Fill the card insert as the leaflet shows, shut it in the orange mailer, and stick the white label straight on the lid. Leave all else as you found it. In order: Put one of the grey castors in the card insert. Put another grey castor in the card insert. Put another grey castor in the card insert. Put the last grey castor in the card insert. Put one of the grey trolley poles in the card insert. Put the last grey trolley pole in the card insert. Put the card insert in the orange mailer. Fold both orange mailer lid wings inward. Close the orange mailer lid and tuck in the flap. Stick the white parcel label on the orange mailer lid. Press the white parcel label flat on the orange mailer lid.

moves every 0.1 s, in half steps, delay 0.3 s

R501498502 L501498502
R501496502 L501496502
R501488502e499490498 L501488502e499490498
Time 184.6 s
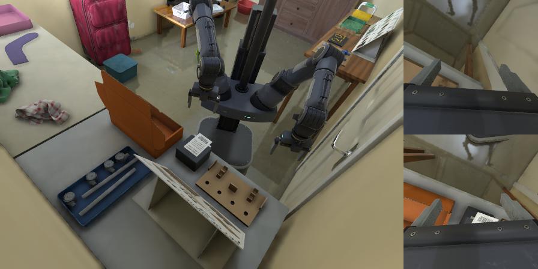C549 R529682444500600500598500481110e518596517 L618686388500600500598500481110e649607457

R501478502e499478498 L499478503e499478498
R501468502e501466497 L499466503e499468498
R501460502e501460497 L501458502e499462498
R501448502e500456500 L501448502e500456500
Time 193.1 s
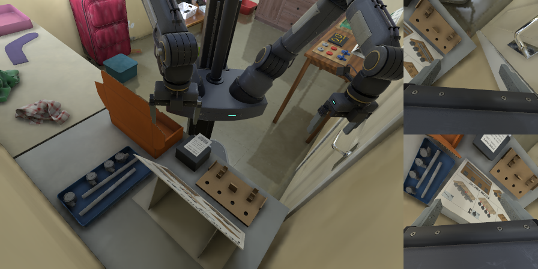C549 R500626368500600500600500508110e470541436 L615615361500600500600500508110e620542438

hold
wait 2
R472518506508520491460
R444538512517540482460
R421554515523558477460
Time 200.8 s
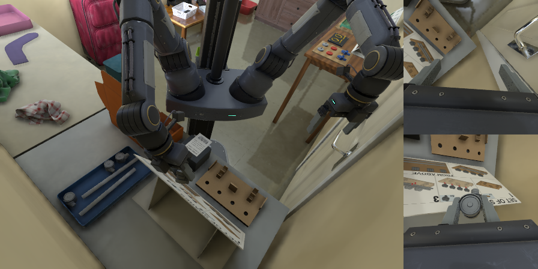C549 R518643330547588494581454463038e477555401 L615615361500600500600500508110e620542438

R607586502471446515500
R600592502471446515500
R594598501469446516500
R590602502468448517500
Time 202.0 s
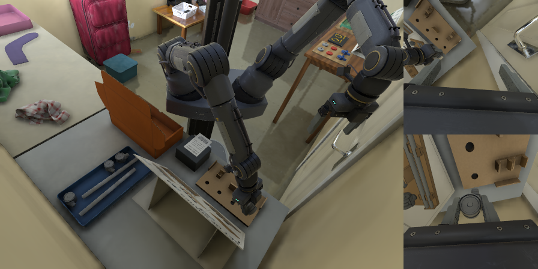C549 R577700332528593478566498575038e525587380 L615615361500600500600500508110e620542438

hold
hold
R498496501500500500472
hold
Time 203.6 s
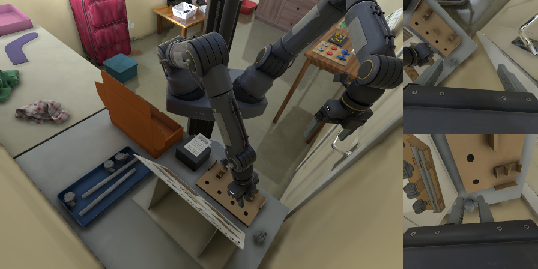C549 R564688338528594482579488560039e510570385 L611624356502600504600498496087e618546427

R388442558529554483500 L460600450508542501500
R388446558531554481500 L461602449506540501500
R384452559531556481500 L466604445504538499500
R380456561533556480500 L466606443503536498500
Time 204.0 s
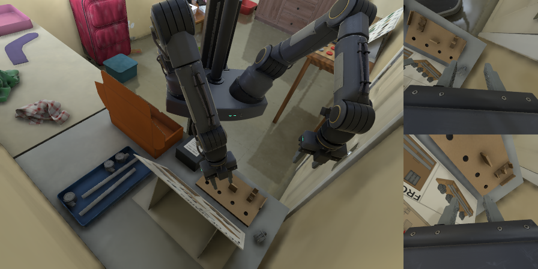C549 R541675348534593489592469522047e487558395 L602645345506599512594499467050e613557407

R378464561533556480500 L471606442500536497500
R381470558533554480500 L474604442499534498500
R381478558534556482500 L478604441497534500500
R378486558534556482500 L480608440497534500500
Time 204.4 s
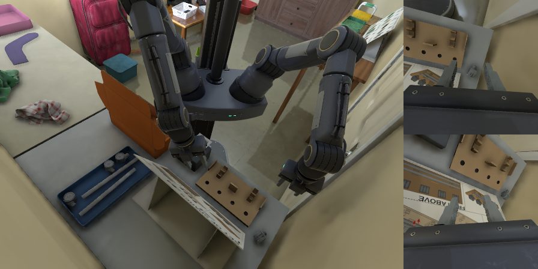C549 R517665359543590494587457478047e468552410 L595667333510598514582500443050e606574390

R377498553534558482500 L481604442496536501500
R376512549531558481500 L483600445496534501500
R376530542529562483500 L488586461497524502500
R381548535527564482500 L495566481498512501500
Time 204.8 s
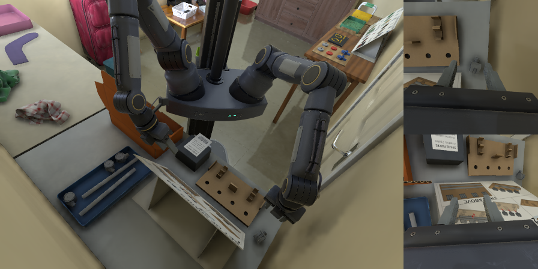C549 R492662370552585496565457437047e459550421 L591689321514598511566499425050e600595379

R390564524524566482500 L501532494497504500500
R397578516524568479500 L503510500
R402588510525568476500
R408594505523566475500
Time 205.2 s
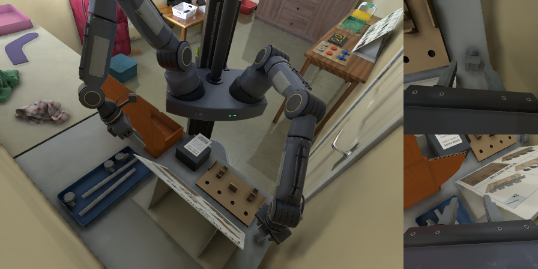C549 R466669377560579488524468408047e449557419 L588705314514599508554499416050e597609376

R414598503525564473500
R423596501522558473500
R450582500515538481500
R474566502508520491500
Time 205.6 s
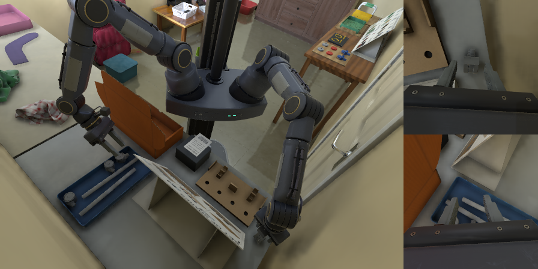C549 R446687378563572472474486405047e434577412 L589706314515599507554498416050e597609376

R494538499503508498500
R500514500
hold
hold
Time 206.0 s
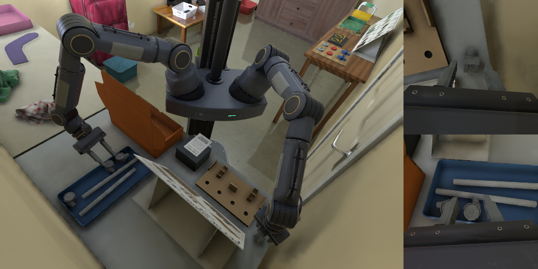C549 R437702378564568464451500413047e427590410 L588706314515599507554498416050e597609376

hold
L501500502
hold
L504500502
hold
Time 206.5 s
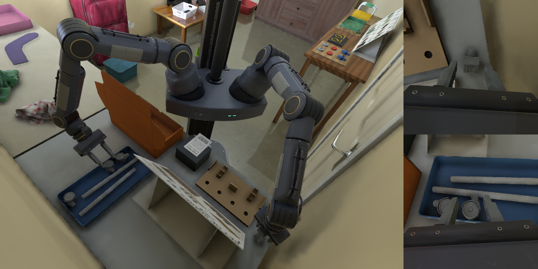C549 R437704377564568464450500413047e427592410 L589706314515599507554498416050e597609376

hold
hold
L501522502
L502546499500498500500
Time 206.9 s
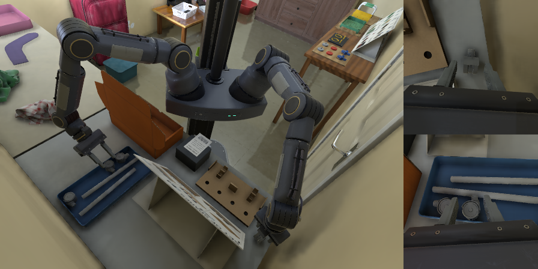C549 R437704377564568464450500413047e427592410 L589706314515599507554498416050e597609376

L503558500
L501546502
L501528502
L501510502
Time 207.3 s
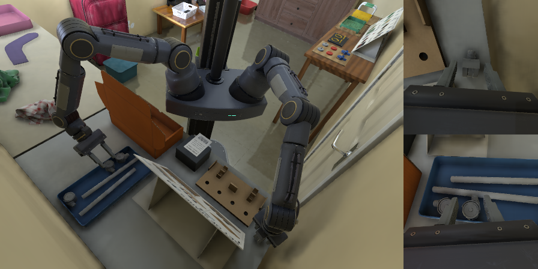C549 R437704377564568464450500413047e427592410 L589713314515599508555499416050e596616375

hold
L502498503498500501460
L502498503498500501460
L501498502500500500460
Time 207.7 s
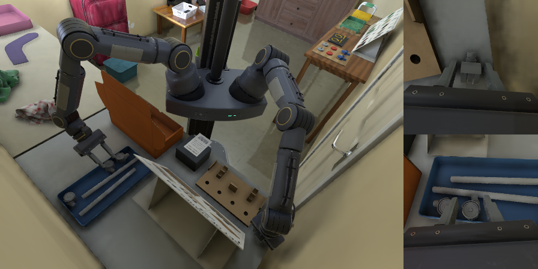C549 R437704377564568464450500413047e427592410 L589717314515599508555499416050e595619375

hold
L500498503500500500460
L502498503500500500467
hold
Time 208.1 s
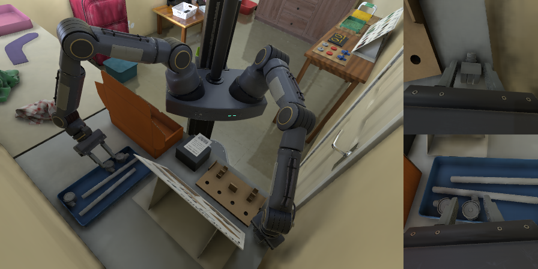C549 R437704377564568464450500413047e427592410 L589717314514599508555498416033e595619375

hold
hold
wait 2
L516484521498496501500
L533470543498490501500
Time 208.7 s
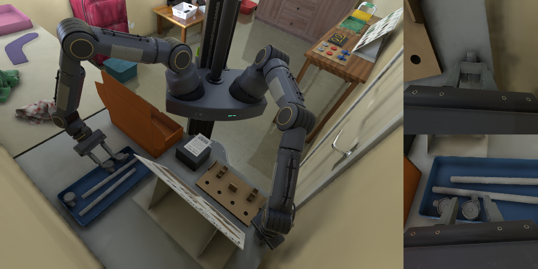C549 R437704377564568464450500413047e427592410 L589717314515599508555498416031e596619375

L550472565500484500500
L557490578503484500500
L561498580501482502500
L555502572500484500500
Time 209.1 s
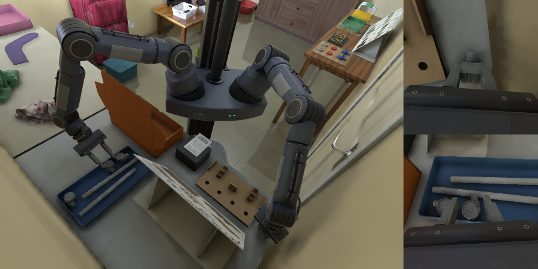C549 R437704377564568464450500413047e427592410 L593714319514599507558498419031e599611376

L535514546500490500500
L518524524502494499515
L506520508
L501506502500500500500
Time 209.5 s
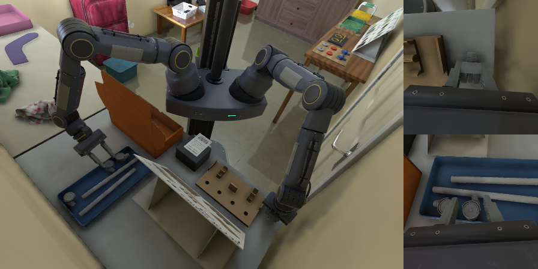C549 R437704377564568464450500413047e427592410 L604714335513599509568498426031e609597380

hold
hold
hold
L501500502502500499500
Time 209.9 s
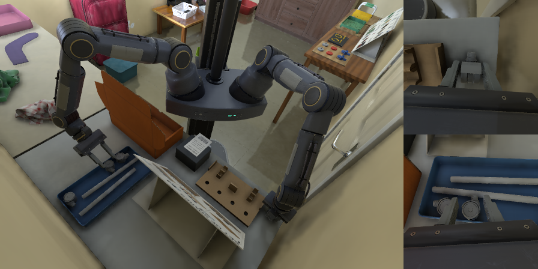C549 R437704377564568464450500413047e427592410 L605717336513599510568498427046e609599379

L502500503512500486500
L502500503525500471500
L502498503534498462500
L505498504535498461500
L505498504529500465500
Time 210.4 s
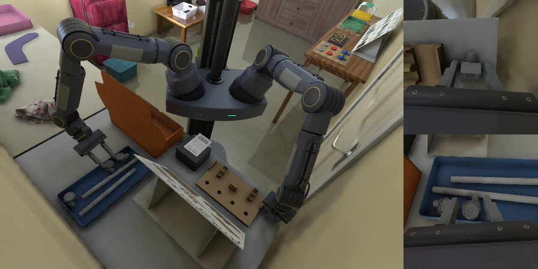C549 R437704377564568464450500413047e427592410 L605717336519597515568498427046e604604377

L504498505524500472500
L504496505513500485500
L501498504
hold
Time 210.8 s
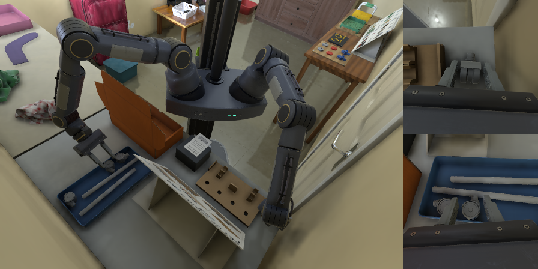C549 R437704377564568464450500413047e427592410 L605717336541583537568498427046e591622375

hold
L501490502
L501484502500500500460
L501484502500500500460
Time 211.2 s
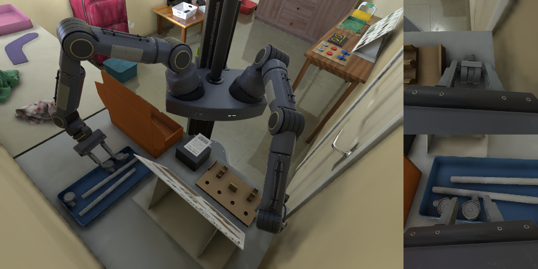C549 R437704377564568464450500413047e427592410 L605717336545580541568499427046e590624376

L501494504500500500460
hold
L501498502500500500462
hold
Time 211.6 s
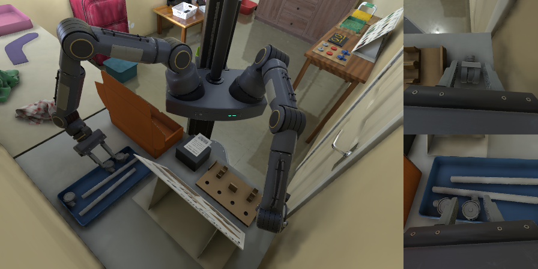C549 R437704377564568464450500413047e427592410 L605714336545580541568499427038e590622375

L501494502498500501500
L498468501490500507500
L492442499482498516500
L480450497465496534500
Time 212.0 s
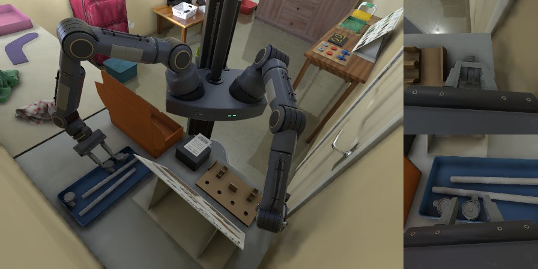C549 R437704377564568464450500413047e427592410 L605714336545580541568499427031e590621375

L470484497452494546500
L465498497444494555500e591396534
L459498496444494555500e594422537
L448494497444494558500
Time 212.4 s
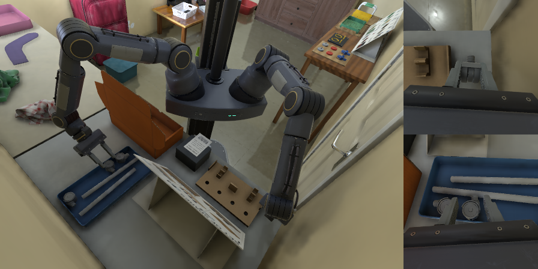C549 R437704377564568464450500413047e427592410 L601707335527594521570496429031e599597379

L437490500445496557500
L425486504448496554500
L423484508455496550500
L438500507468496537500
